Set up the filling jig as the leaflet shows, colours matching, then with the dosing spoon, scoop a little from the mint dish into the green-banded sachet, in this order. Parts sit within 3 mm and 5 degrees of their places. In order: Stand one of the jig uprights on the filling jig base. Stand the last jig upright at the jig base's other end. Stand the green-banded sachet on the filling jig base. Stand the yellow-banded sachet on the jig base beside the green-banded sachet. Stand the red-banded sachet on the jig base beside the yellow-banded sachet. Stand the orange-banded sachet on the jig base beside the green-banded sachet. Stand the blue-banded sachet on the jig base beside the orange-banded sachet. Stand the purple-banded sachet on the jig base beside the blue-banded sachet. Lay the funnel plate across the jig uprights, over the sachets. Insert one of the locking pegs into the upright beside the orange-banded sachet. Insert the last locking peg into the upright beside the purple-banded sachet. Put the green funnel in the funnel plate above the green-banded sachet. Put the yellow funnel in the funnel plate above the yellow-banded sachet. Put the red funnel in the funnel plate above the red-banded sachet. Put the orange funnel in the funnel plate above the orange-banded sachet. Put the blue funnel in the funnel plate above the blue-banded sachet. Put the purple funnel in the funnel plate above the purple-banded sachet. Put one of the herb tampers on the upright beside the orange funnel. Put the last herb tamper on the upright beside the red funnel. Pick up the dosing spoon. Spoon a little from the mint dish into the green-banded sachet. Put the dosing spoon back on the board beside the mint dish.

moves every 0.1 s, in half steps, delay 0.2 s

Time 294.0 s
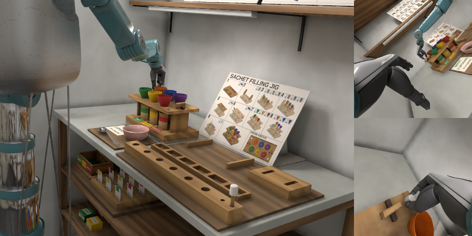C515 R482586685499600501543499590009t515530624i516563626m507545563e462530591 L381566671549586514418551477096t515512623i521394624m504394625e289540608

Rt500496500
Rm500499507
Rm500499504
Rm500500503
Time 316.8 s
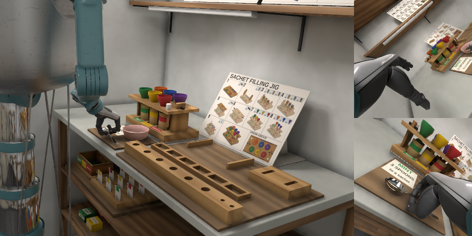C515 R441621612499599515585493552000t517536607i519554608m506544574e442551526 L381566671549586514418551477096t515512623i521394624m504394625e289540608

Rt501505497i501496497m500500497
Rt501507496i501495496
Rt501506497m500500497
Rt501506498i501494498m500500497
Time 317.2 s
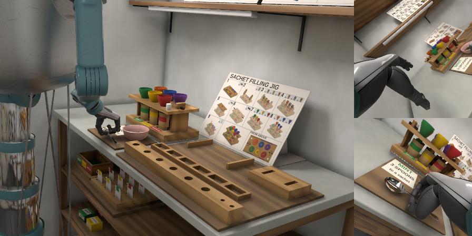C515 R441621612499599515585493552000t518537605i519553607m507544572e442551526 L381566671549586514418551477096t515512623i521394624m504394625e289540608

Rt501505499i501495499m500500497
Rt500501500i500498500m500500497
Rm500500497
R500504500
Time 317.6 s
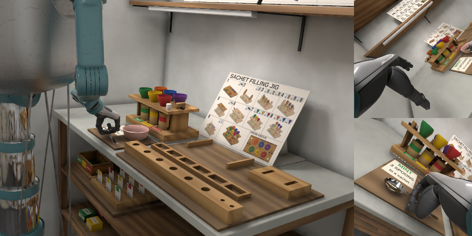C515 R441620612499599515585493552000t518538605i519553607m507544568e442551526 L381566671549586514418551477096t515512623i521394624m504394625e289540608

R500498500m500500501
R500490500
R500484500t500502500i501497499m500500502
R500482500
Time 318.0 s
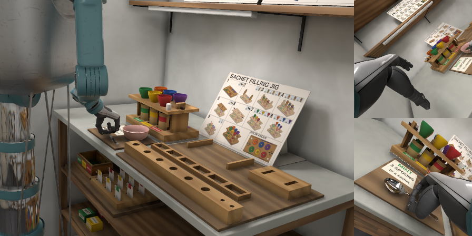C515 R441620612499599515585493552000t518538605i519552607m507544568e442551525 L381567671549586514418551476096t515512623i521394624m504394625e289540608

R500476500t500503499
R500472500t500505498i500496498
R500476500i500495497
R500484500t501506498m500500499
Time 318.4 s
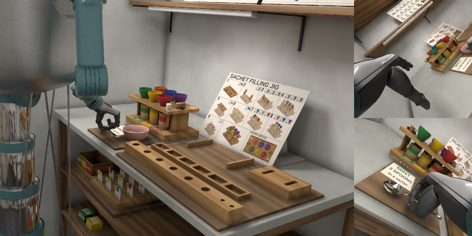C515 R441615612499599515585493552000t518538606i520552608m507544569e443551524 L381566671549586514418551477096t515512623i521394624m504394625e289540608

R501492498t500504498
R501496498t500503499i501496498
Rm500500501
hold
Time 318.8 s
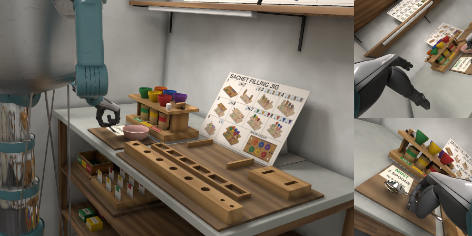C515 R441612612499599514585493552000t518538606i519552608m507544568e443551523 L381566671549586514418551477096t515512623i521394624m504394625e289540608

hold
R504480498498500499500
R511460495495500497500
R530450485485502490500e517498500
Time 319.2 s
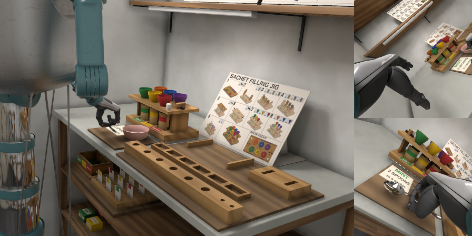C515 R441611612500599514585493552000t518538606i519552608m507544569e443551523 L381567671549586514418551476096t515512623i521394624m504394625e289540608

R547450475476502483500e523500506
R556458469471502479500e523500509
R560468467469502478500
R560472467469502478500
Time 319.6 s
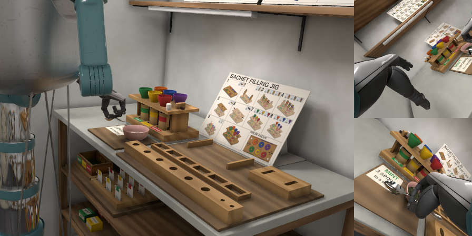C515 R451601606510599499585492552000t518538606i519552608m507544569e447550524 L381567671549586514418551476096t515512623i521394624m504394625e289540608

R562474468469502478500
R560474467469502478500
R560476467469502478500
R551482473475500480500
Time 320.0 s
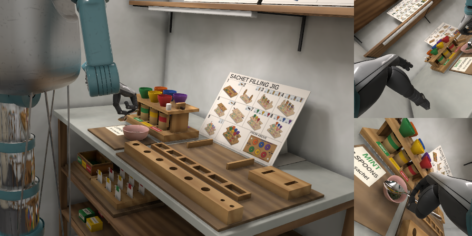C515 R464595598526594477584490553000t518538606i519552608m507544569e452550526 L381566671549586514418551477096t515512623i521394624m504394625e289540608

R538492481480500486500e499500502
R524502487487500491500e488502499
R510508493493500495500
R504508498
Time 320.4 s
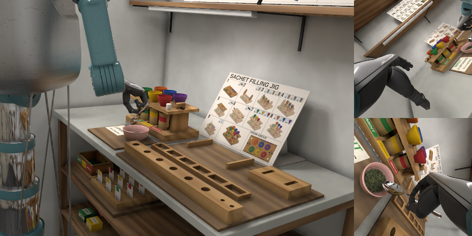C515 R474592593535586463583489554000t518538606i519552608m507544569e453550526 L381566671549586514418551477096t515512623i521394624m504394625e289540608

R501506498
hold
hold
hold
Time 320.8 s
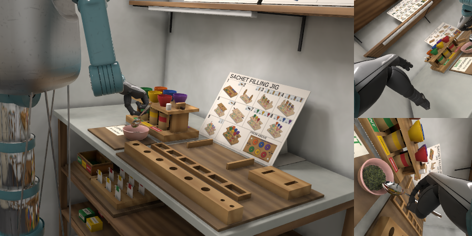C515 R474594593536585463583489555000t518538606i519552608m507544569e453550526 L381566671549586514418551477096t515512623i521394624m504394625e289540608

R499510502495502494500
R497520505492504487500e473512520
R495526507494504488500e463512518
R497528505496504492500e471508514
R498530503500502497500
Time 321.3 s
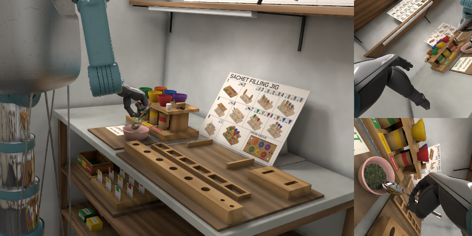C515 R474596593540582459583486554000t518538606i519552608m507544569e448551529 L381567671549586514418551476096t515512623i521394624m504394625e289540608

R498530503504500501500
R495526507508500503500
R494520513511500505500
R492516519514500508500
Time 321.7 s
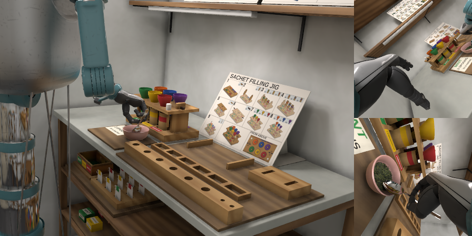C515 R473603594541581459584484552000t518538606i519552608m507544569e446552530 L381566671549586514418551477096t515512623i521394624m504394625e289540608

R493512520517500507500
R496512517520500509500
R496512512525500513500
R499510504528500512500
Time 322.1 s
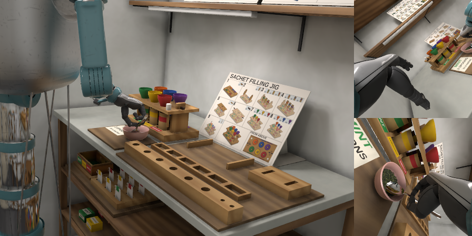C515 R472606598537587468585483550000t518538606i519552608m507544569e445552530 L381566671549586514418551476096t515512623i521394624m504394625e289540608

R501510498526500511500
R503508495526498511500
R503508495526498511500
R503508495528500512500
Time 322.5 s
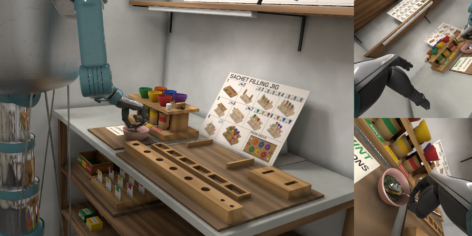C515 R471609600528595486586481547000t518538606i519552608m507544569e447550523 L381566671549586514418551477096t515512623i521394624m504394625e289540608

R503506495528500512500
R502504494525500513500
R501502496525500513500
R502502497526500511500
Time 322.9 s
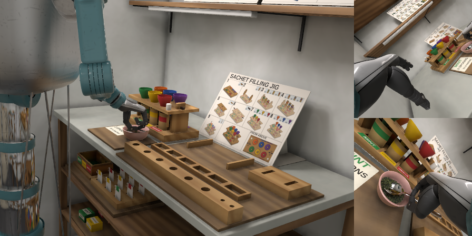C515 R472610599520598505588480543000t518538606i519552608m507544569e449547515 L381566671550586514418551477096t515512623i521394624m504394625e289540608

R502502497526500511500e514484470
R502498494526500511500
R503494492526500511500
R504492491524500512500
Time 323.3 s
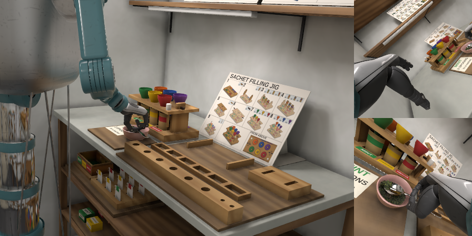C515 R472611599511597524590480539000t517538606i519552608m507544569e451544508 L381567671550586514418551476096t515512623i521394624m504394625e289540608

R504490491519500508500t502504498i501496497
R504486491514500505500
R504486491508500503500t502505498i501495496m500500499
R502490494
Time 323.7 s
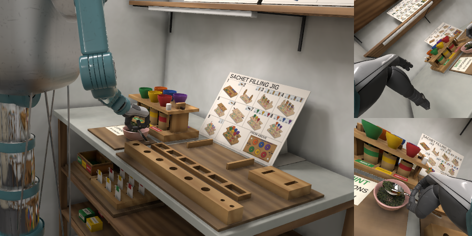C515 R472609598504592539591481536000t518538606i520552608m507544569e451540503 L381566671549586514418551477096t515512623i521394624m504394625e289540608

R502494497
hold
hold
hold
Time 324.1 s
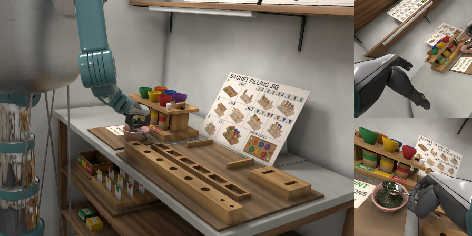C515 R473607597503591541591481536000t518539606i520552608m507544568e452539501 L381566671549586514418551477096t515512623i521394624m504394625e289540608

hold
hold
R499480502
R501456506502502501500e516488492
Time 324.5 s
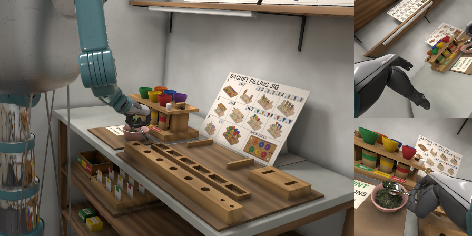C515 R473607597503591541591481536000t518539606i520552608m507544568e452539501 L381566671549586514418551477096t515512623i521394624m504394625e289540608

R503430517e526488499
R504416532499504502500e528498512
R506414553497506505500
R508424572495508507500
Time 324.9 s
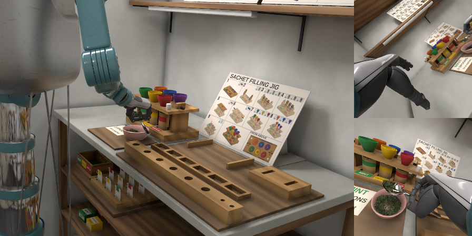C515 R473596599503591541592481535000t518539606i520552608m507544568e456537501 L381566671549586514418551477096t515512623i521394624m504394625e289540608

R509438587495510507500
R510450596497512508500e503548613
R511458601497512508500e502540624
R511464599495512507500e500528625
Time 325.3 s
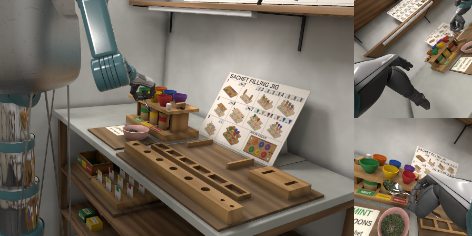C515 R475581615502592538595486529000t518539606i520552608m507544568e459546520 L381567671549586514418551476096t515512623i521394624m504394625e289540608

R510474583495510507500
R506484563498506506500
R505496538500504503500t501503499i500496497
R502506518
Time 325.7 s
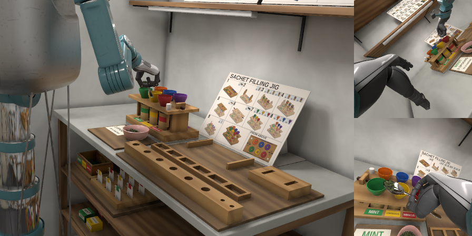C515 R477574635500594535597492521000t518539606i520552608m507544568e458550542 L381567671549586514417551476096t515512623i521394624m504394625e289540608

R503508507
R502506501500500500500m500500501
hold
hold
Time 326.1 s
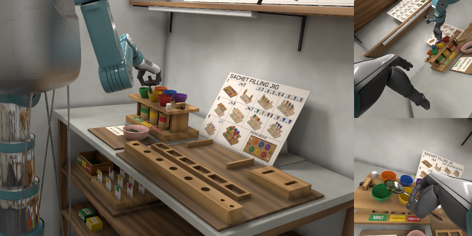C515 R477575638500594535598493520000t518539606i519552608m507544568e457550545 L381566671549586514418551477096t515512623i521394624m504394625e289540608

hold
R500496500496498495500
R499494502491494491500
R499490502485492487500
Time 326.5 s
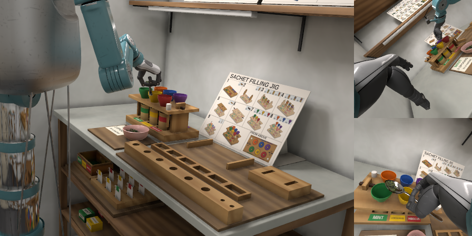C515 R477575638500594535598493520000t518539606i519552608m507544569e457550545 L381566671549586514418551477096t515512623i521394624m504394625e289540608

R499488502480488481500
R499488502476486478500
R498486503476488478500
R500484507473488483500
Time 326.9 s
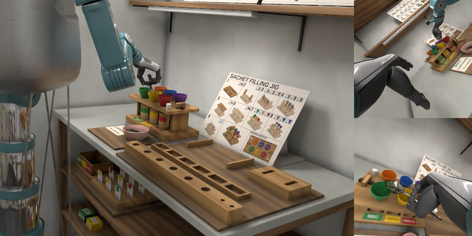C515 R477573638509597523594484529000t518539606i519552608m507544569e460549550 L381566671549586514418551476096t515512623i521394624m504394625e289540608

R502484511469490488500
R501484513468490490500
R501484513468490490500
R502484514470490491500e513480551
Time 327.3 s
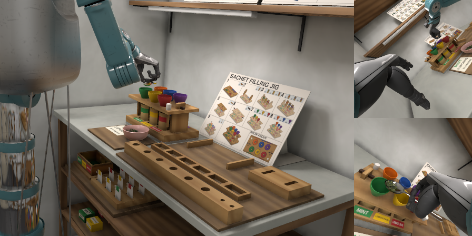C515 R478570639519598504590481540000t518539606i519552608m507544569e462547559 L381566671549586514418551476096t515512623i521394624m504394625e289540608

R502484514470490491500
R503486517469488488500
R502488518472486488500
R501488520472484488500
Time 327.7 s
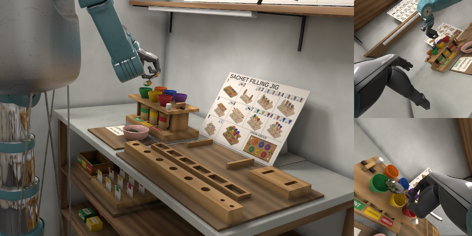C515 R479567641527595484585484551000t518539606i519552608m507544569e464543569 L381566671549586514418551476096t515512623i521394624m504394625e289540608

R501490520472482488500
R499490522473482486500
R497490522473484486500
R495490521476484485500
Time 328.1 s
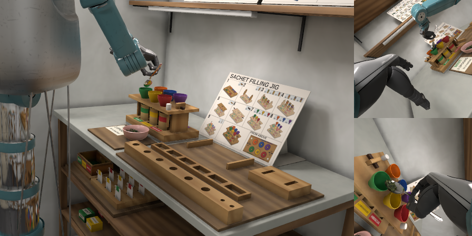C515 R480564645539586468576489564000t518539606i519552608m507544569e464539577 L381566671549586514418551476096t515512623i521394624m504394625e289540608

R492490521476484485500
R492492521476484483500
R491492520477484481500t500502499m500500501
R488494521477482481500
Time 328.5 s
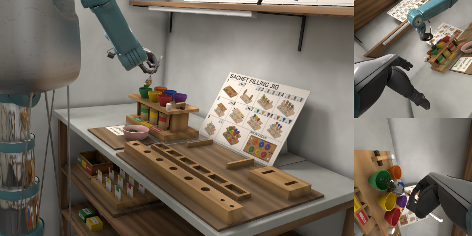C515 R479562649553574458567494574000t519539606i519552608m507544569e462535584 L381566671549586514418551476096t515512623i521394624m504394625e289540608

R488494521477484481500
R491496516482486484500
R492498511486490488500
R495498507490494493500
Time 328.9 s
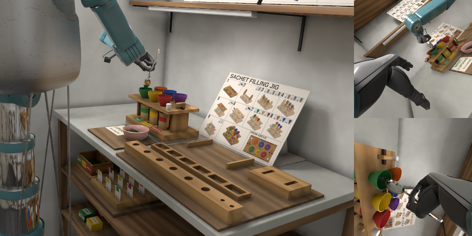C515 R477560653568557454557498582000t518539606i519552608m507544570e460532589 L381566671549586514418551476096t515512623i521394624m504394625e289540608

R497498505495496497500
hold
hold
R500500500498500499500
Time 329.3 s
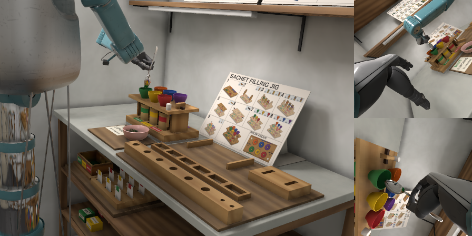C515 R476559655572551454553501585000t518539606i519552608m507544570e459532590 L381566671549586514418551477096t515512623i521394624m504394625e289540608

hold
hold
R500480497502500501500
R500462490503500502500
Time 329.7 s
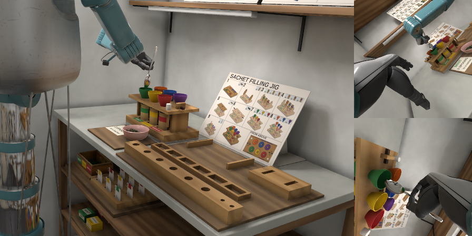C515 R476559655573550454553501585000t518539606i519552608m507544570e458532591 L381566671549586514418551477096t515512623i521394624m504394625e289540608

R503458461508502506500e516518467
R508470427514506512500e499552433
R510496404518510516500e484572405
R513522396518510516500e473572390
